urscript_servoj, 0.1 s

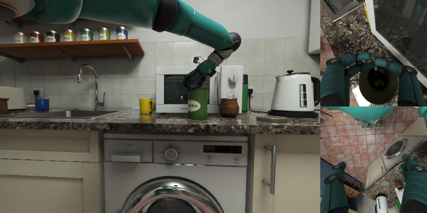R joints 170 41 -78 72 143 -115 -7, 304 16 390, 0 0 -100, 0 100 0, 126, tips 0 -75 146, 12 74 147, -12 74 147. L joints 137 49 -123 50 -86 106 17, 619 405 136, -17 68 -71, 98 10 -14, 4, tips 0 10 129, 12 -14 130, -12 -7 130. Torso joints 396. Camera 157 69 81, 65 76 -5, 76 -65 0
servoj([2.9599, 0.7089, -1.3566, 1.2523, 2.4937, -2.0145, -0.1238]) # right
rq_move(0) # right
set_thumb([0.000, -0.075, 0.146]) # right
set_index([0.012, 0.074, 0.147]) # right
set_middle([-0.012, 0.074, 0.147]) # right
servoj([2.3858, 0.8515, -2.1498, 0.8689, -1.4974, 1.8520, 0.2967]) # left
rq_move(248) # left
set_thumb([0.000, 0.010, 0.129]) # left
set_index([0.012, -0.014, 0.130]) # left
set_middle([-0.012, -0.007, 0.130]) # left
set_torso([0.396])

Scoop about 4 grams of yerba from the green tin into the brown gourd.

servoj([2.9603, 0.7080, -1.3566, 1.2519, 2.4937, -2.0147, -0.1235]) # right
servoj([2.4048, 0.9453, -2.0984, 0.8921, -1.4461, 1.8133, 0.2704]) # left
rq_move(254) # left
set_thumb([0.000, 0.008, 0.127]) # left
set_index([0.012, -0.013, 0.130]) # left
set_middle([-0.012, -0.004, 0.129]) # left
